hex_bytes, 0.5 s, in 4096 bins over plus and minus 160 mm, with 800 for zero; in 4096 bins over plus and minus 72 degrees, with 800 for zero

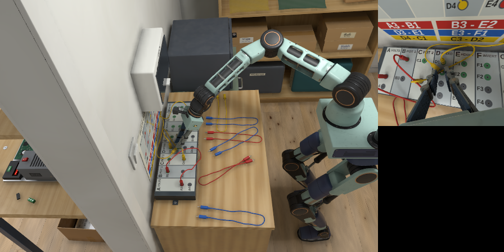R -160 1161 911, -47 87 -14, -28 0 96, 21. Base. Camera 2005, -7 75 65, 100 10 0

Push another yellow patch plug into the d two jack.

8008008008047FF802FFF800800800
